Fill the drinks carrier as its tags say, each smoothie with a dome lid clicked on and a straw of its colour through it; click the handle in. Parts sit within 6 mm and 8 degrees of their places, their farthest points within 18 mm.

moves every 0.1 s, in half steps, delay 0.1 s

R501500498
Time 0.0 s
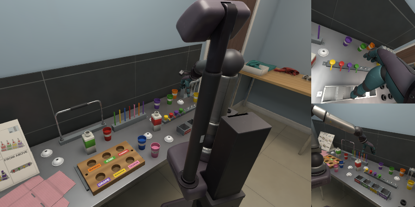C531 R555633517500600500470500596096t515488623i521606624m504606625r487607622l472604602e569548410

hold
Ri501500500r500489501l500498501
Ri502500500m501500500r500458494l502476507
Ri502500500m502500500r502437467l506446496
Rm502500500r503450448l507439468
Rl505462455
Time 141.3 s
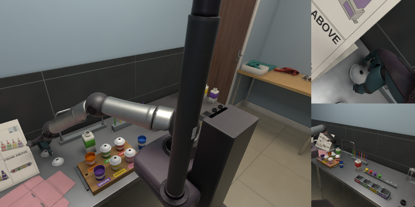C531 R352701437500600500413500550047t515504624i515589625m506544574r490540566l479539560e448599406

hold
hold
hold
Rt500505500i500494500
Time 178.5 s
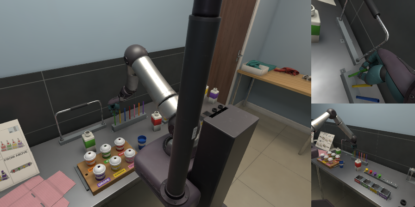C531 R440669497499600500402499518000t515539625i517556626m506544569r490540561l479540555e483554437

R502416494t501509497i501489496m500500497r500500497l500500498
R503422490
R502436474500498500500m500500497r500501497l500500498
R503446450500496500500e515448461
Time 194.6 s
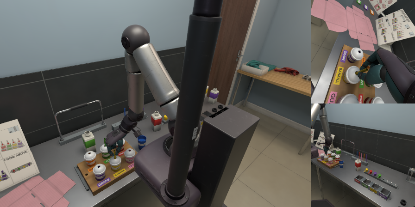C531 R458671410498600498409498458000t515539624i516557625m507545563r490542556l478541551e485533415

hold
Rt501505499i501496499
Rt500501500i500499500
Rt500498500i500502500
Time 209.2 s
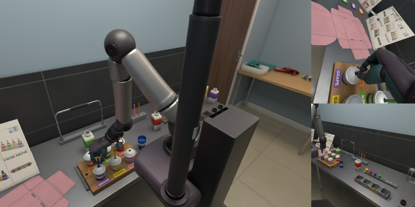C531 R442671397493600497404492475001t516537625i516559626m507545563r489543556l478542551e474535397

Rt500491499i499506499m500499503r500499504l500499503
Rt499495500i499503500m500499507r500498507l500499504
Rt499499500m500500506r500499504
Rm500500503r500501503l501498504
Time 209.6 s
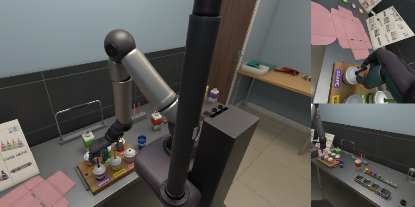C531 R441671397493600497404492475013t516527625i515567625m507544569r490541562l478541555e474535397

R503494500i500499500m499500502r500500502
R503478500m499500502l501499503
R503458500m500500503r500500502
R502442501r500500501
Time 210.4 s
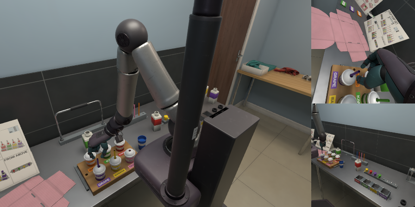C531 R442660398493600497404492475012t515528624i515566626m506543574r490540566l479539559e487525396

R521472607500510497500
R524480630500516497500e525498537
R527486642500522497500e514504538
R527490645500524497500
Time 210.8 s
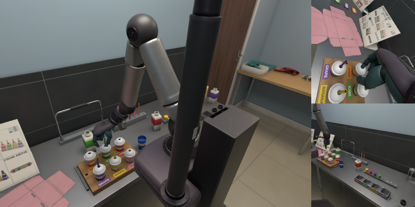C531 R445655416494600497402493480012t515528624i515566626m506543574r490540566l479539559e492524402

R529494646501526496500
R529496646501526496500
R529498646502526497500
R529496646502526497500
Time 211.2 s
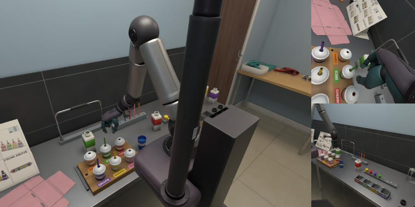C531 R449654439495600498400495495012t515528624i515566626m506543574r490540566l479539559e492526410

R529496646501524498500
R529496646501526498500
R529498646500526497500
R527498645501526496500
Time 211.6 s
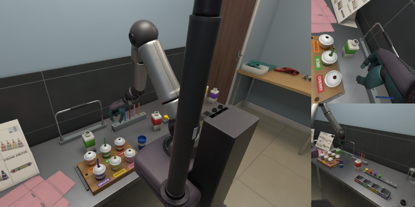C531 R453654463496600499400497509012t515528624i515566626m506543574r490540566l479539559e491531418

R527498645501526496500
R527498645502524497500
R527500645502524497500
R527504642502522497500
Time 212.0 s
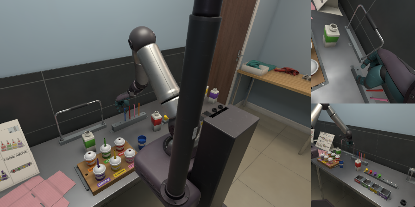C531 R458654487499600499403499523012t515528624i515566626m506543574r490540566l479539559e489539427

R525510635501520498500
R523518621501514498500
R519524600
R515530569503504500500
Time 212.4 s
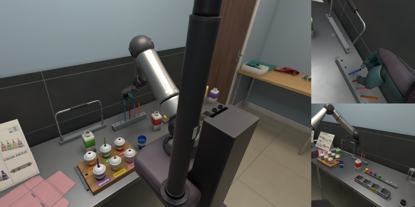C531 R462656509500600499406500533012t515528624i515566626m506543574r490540566l479539559e489549437

R510530543
R507522520502502501500
R504512508
hold
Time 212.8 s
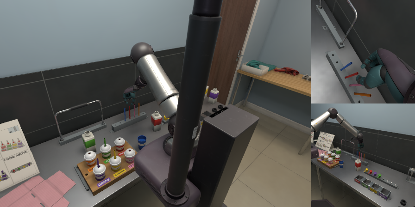C531 R463661517500600500406500534012t515528624i515566626m506543574r490540566l479539559e489554442

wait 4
R500498497
hold
R501498496
hold
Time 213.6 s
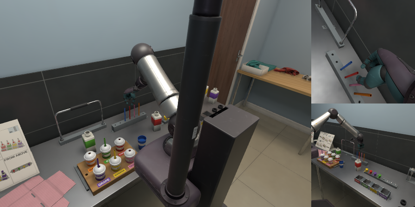C531 R463661517500600500406500534012t515528624i515566626m506543574r490540566l479539559e489554442

hold
hold
R501516498
R501532498
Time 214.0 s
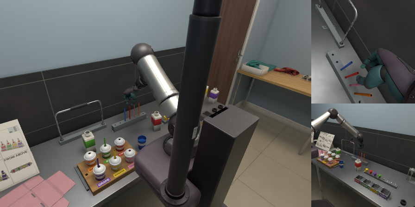C531 R463661517500600500406500534012t515528624i515566626m506543574r490540566l479539559e489554442

R501550498
R501554498
R501548498
R501538498
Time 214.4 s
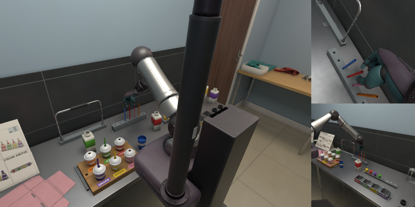C531 R463670516500600500406500534012t515528624i515566626m506543574r490540566l479539559e489559445

R501522498
hold
hold
hold
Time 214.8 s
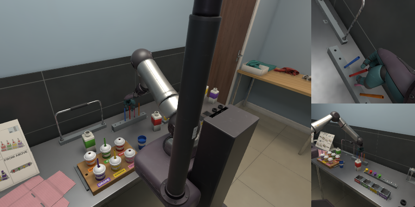C531 R463673516500600500406500534012t515528624i515566626m506543574r490540566l479539559e488561446

Rt500505500i500495500
hold
Rt500505500i500494500
Rt500504500i501494500
Rt500504500i501494500
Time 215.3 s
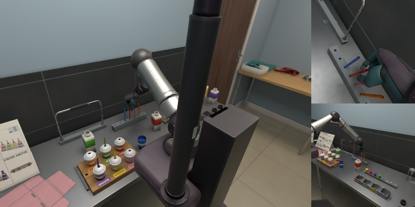C531 R463673516500600500406500534003t515533624i516559626m506543574r490540566l479539559e488561446

Rt500504500i501494500
Rt499505500i500494500
Rt500501499i500497499
Rt501505498i501494497m500500499r500500499l500500499
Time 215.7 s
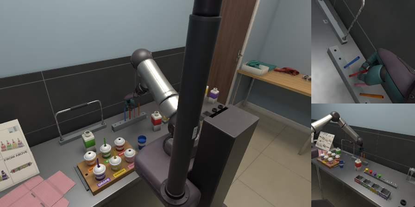C531 R463673516500600500406500534000t515536625i516555626m506543574r490540566l479539559e488561446

Rt501508497i501492497m500500497r500500497l501500497
R501496498
R501480498t501508498m500500497r500500497l501501497
R501460498i501492497m500500497r500500497l501501498
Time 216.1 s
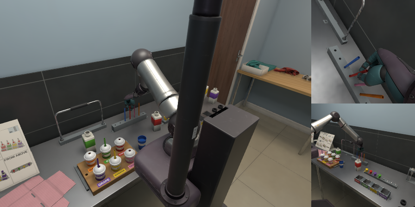C531 R463672516500600500406500534000t515536624i516554626m506543571r490540563l479539556e488561446

R501434498t501508498m500500497l500501498
R502420497m500500497r500501497l500500498
R501418496t501509497m500500497l500500498
R501430488m500500497r500501497l500501498
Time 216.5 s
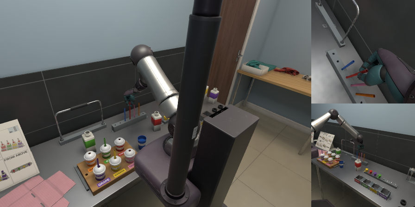C531 R463661516500600500406500534000t515537624i516554625m506544567r490541559l479540553e489554442

R499442469500498500500
R497450448500496500500m500500497r500501498l500501498
R495454418500494503500
R493456394500492503500
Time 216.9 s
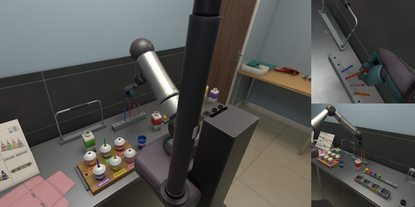C531 R462652510500600500406500533000t515537624i516554626m506544564r490542557l478541551e489546435

R494462377500490503500t502508498m500501499r500501499l500501500
R493464368500490503500
R493470365500490503500
R492472363499490504500
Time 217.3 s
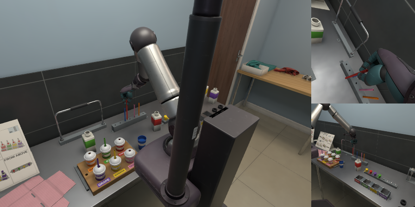C531 R461646489498600501404497528000t515537624i516554626m506545563r490543556l478542551e492533422

R494474364499488504500
R492474363499488504500
R493474365500488503500
R493474368500490503500
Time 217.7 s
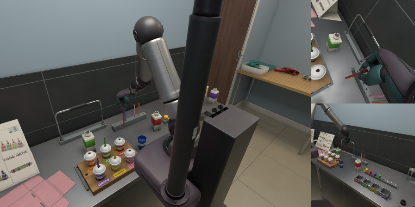C531 R459642467495600501403495522000t515537624i516554626m506545563r490543556l478542551e497524409

R496476381500492503500
R497480396499494502500
R498486420
R497490442
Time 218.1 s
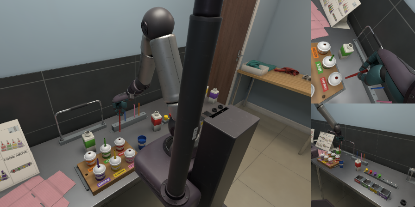C531 R458639449494600501402494518000t515537624i516554626m506545563r490543556l478542551e505517399

R500494467500498500500
hold
hold
R501498498
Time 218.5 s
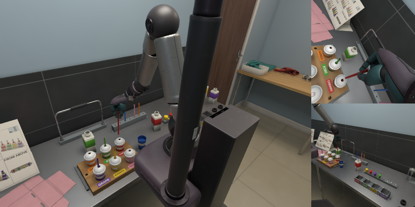C531 R457638445494600501402494517000t515537624i516554626m506545563r490543556l478542551e507516396

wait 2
R503512500498500496500
R503526500496500495500
R500536500496500492500
R499540502
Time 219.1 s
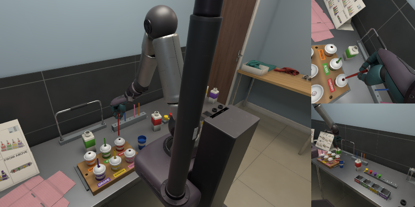C531 R457641445497600500402497517000t515537624i516554626m506545563r490543556l478542551e504518398

R500538500
R503538500
R503544500
R503552500
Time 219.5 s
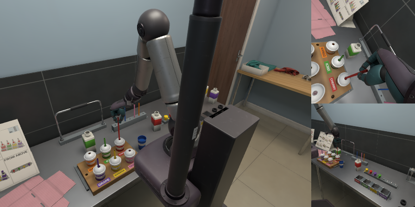C531 R457648445498600499402498517000t515537624i516554626m506545563r490543556l478542551e499521402

R503570500
R503584500
R503590500
R503584500
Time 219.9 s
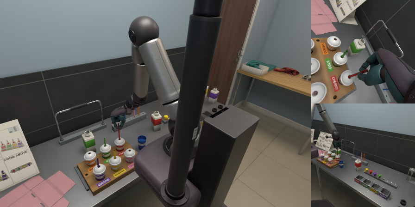C531 R457660445498600499402498517000t515537624i516554626m506545563r490543556l478542551e489528411

R504570498
R504552498
R503530500
R503514500
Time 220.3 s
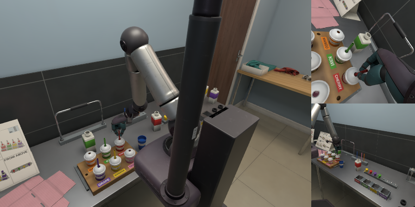C531 R457670445498600499402498517000t515537624i516554626m506545563r490543556l478542551e483536417

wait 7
Rt501504499i501496499
Rt500501500i500499500
Rt500498500i500502500
Rt500496500i499504500
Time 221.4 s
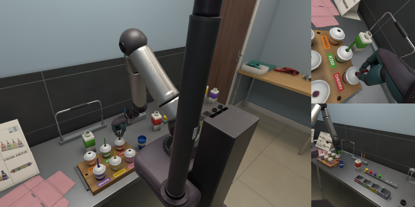C531 R457671445498600499402498517000t515536625i516555626m506545563r490543556l478542551e482537417

Rt500490499i499511499m500500502r500499502l500499501
Rt500491500m500499505r500497503l501498505
Rt500496500m500499504r500498506l500499503
Rm500499506r500499504l501498505
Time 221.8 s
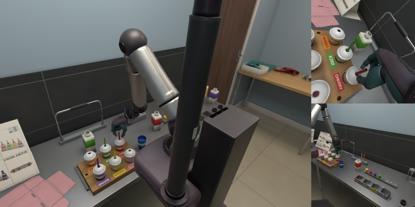C531 R457671445498600499402498517013t515527624i515566625m506544567r490540560l478540555e482537417

Rm500500505l501499504
Rm500500505r500500502
R502488501i500499500m500500502r500500502
R503470500m500500502r500500502l500500502
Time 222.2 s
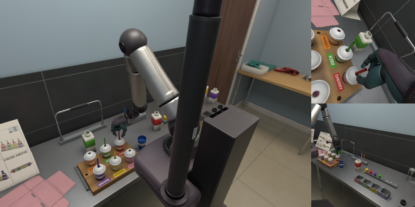C531 R457671445498600499402498517012t515528624i515567625m507543573r490540563l479539558e482536417

R504452501r500500502
R504440501r500500502
R504440511
R506446525
